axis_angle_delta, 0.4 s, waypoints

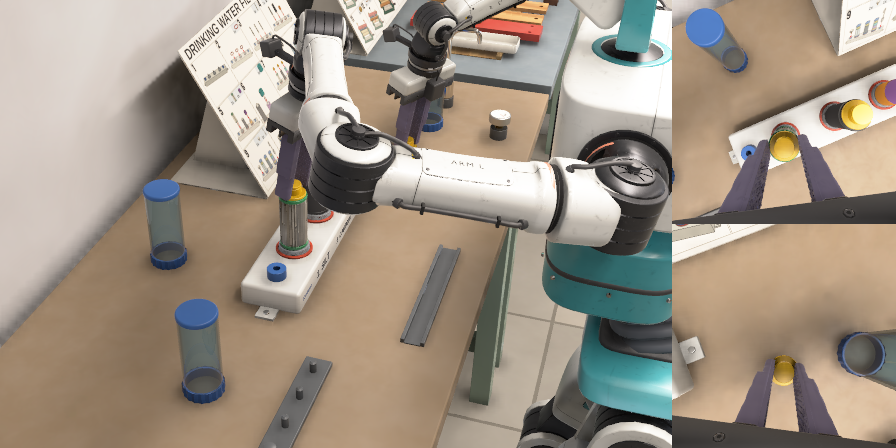R 457 -376 880, 18 -10 -98, -49 -87 0, 25. L 522 59 1022, 20 -5 -98, -25 -97 0, 38. Base. Camera 51 1238 1807, 27 -78 -56, -95 -32 0

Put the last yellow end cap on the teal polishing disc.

right position: 0.7 2.3 6.0; rotation: 0.03 -0.05 1.00 2.9; gripper: 0.0
left position: 0.3 2.4 5.1; rotation: -0.15 0.11 0.98 9.6; gripper: 4.6
base: 0.0 0.0 0.0
